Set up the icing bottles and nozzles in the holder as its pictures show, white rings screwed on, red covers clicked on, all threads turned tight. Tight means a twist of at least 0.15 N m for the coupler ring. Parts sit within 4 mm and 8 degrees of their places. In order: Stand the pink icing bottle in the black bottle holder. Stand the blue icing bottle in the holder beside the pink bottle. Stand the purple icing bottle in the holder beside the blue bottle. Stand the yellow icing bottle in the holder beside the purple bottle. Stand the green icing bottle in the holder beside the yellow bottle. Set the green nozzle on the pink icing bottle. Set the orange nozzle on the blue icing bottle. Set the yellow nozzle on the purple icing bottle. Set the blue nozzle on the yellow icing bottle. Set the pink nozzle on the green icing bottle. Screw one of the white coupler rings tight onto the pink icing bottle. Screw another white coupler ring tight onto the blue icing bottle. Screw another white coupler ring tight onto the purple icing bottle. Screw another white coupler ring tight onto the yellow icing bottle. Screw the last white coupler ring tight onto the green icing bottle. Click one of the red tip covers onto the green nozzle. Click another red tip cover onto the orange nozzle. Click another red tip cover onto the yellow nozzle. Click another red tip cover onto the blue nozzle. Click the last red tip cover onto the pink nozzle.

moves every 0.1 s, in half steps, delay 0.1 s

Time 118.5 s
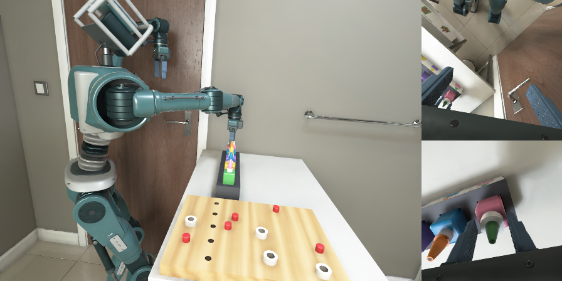C517 R534591539500600501500499600044e504530469 L443516537500600500455500589110e383471582

R500500500500394500500
R500500500500432500500
hold
hold
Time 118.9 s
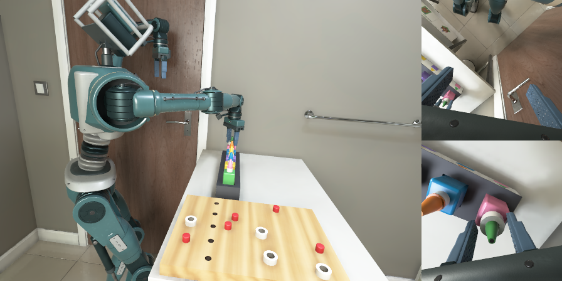C517 R534591539500600502444499583044e504530469 L443516537500600500455500589110e383471582

R500500500500500500478
hold
hold
hold
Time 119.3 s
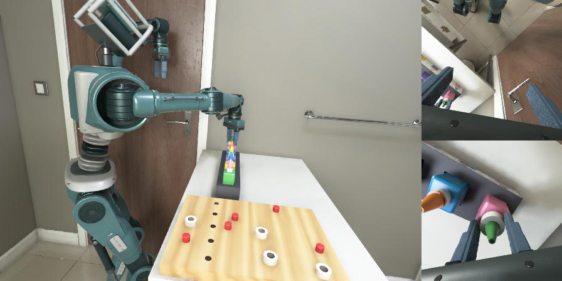C517 R534591539500600502442499582034e504530469 L443516537500600500455500589110e383471582

R500500500500508500500
R500500500500546500500
R500500500500588500500
R500500500500610500500
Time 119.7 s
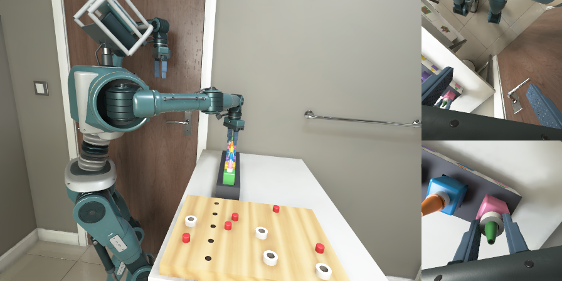C517 R534591539500600501453499588033e504530469 L443516537500600500455500589110e383471582

R500500500500616500500e497492501
R500500500500616500500
R500500500500616500500
R501500498500614500500
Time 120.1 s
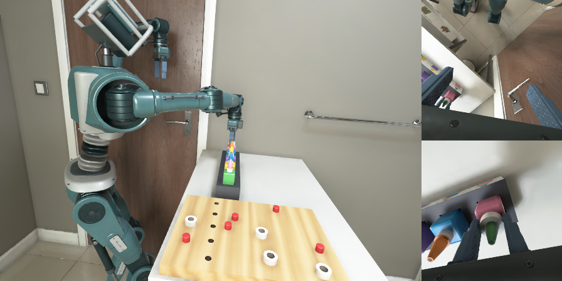C517 R534591539500600501533499595033e504529470 L443516538500600500455500589110e383472582

R501500498500614500500
R501500498500616500500
R501500498500616500500
R501500498500616500500
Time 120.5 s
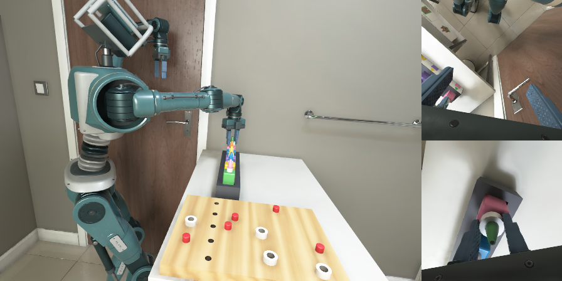C517 R534591539500600501592500540033e504529470 L443516538500600500455500589110e383472582

R501500498498614499500
R501500498498614499500
R499500497498616499500
R498500499500618500500e498486504
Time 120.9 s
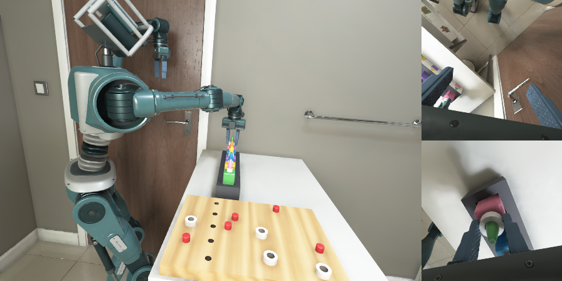C517 R534591539500600501587501451034e504528470 L443516538500600500455500589110e383472582

R500500500500620500500
R502500501501620498500
R503500499501610498500
R501500498500574500500
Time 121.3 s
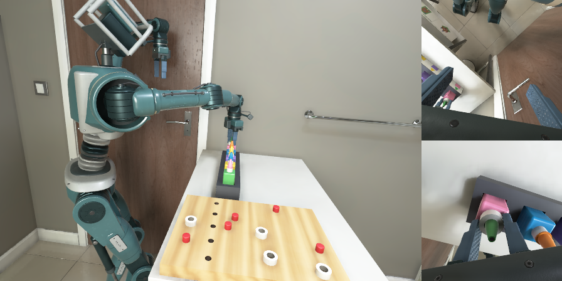C517 R534591539500600502523501403034e504526470 L442516538500600500455500589110e383471582

hold
hold
R504500497500504500500
hold
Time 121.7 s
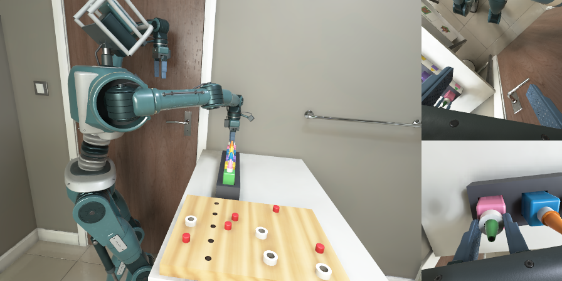C517 R533591539500600502502502400033e503526470 L442516538500600500455500589110e383471582

hold
R501500498498546499500
R501500498498592499500
R502500496500614500500
